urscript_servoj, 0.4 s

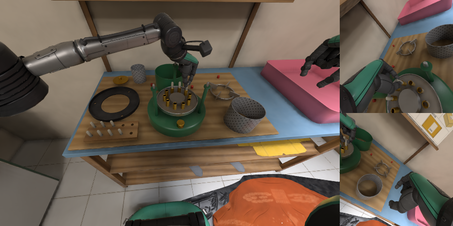R joints -9 74 56 119 82 -95 16, 401 -432 272, -1 0 -100, 100 -1 -1, 24, tips 15 20 125, 15 73 126, 7 43 74, -10 40 66, -21 39 59. L joints 101 12 -86 80 79 -61 27, 551 -122 163, -4 -2 -100, -71 70 2, 0, tips 15 -38 125, 16 -58 125, 7 -45 63, -10 -43 56, -22 -42 51. Torso joints 220. Base. Head -6 40. Camera 149 -7 447, 66 -8 -75, -10 -100 2
servoj([-0.1605, 1.2890, 0.9714, 2.0828, 1.4261, -1.6500, 0.2816]) # right
rq_move(192) # right
set_thumb([0.015, 0.020, 0.125]) # right
set_index([0.015, 0.073, 0.126]) # right
set_middle([0.007, 0.043, 0.074]) # right
set_ring([-0.010, 0.040, 0.066]) # right
set_little([-0.021, 0.039, 0.059]) # right
servoj([1.7715, 0.2147, -1.5090, 1.3954, 1.3716, -1.0638, 0.4697]) # left
rq_move(255) # left
set_thumb([0.015, -0.038, 0.125]) # left
set_index([0.016, -0.058, 0.125]) # left
set_middle([0.007, -0.045, 0.063]) # left
set_ring([-0.010, -0.043, 0.056]) # left
set_little([-0.022, -0.042, 0.051]) # left
set_torso([0.220])
set_base([0.000, 0.000, 0.0000])
set_head([-0.0995, 0.6985])

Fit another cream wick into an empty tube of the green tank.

set_thumb([0.015, 0.019, 0.125]) # right
servoj([1.7599, 0.2153, -1.5150, 1.3969, 1.3603, -1.0537, 0.4722]) # left
set_thumb([0.016, -0.046, 0.122]) # left
set_index([0.017, -0.050, 0.123]) # left
set_middle([0.007, -0.044, 0.063]) # left
set_ring([-0.010, -0.044, 0.056]) # left
set_little([-0.021, -0.041, 0.051]) # left
set_base([0.000, 0.000, -0.0002])
set_head([-0.1007, 0.6968])
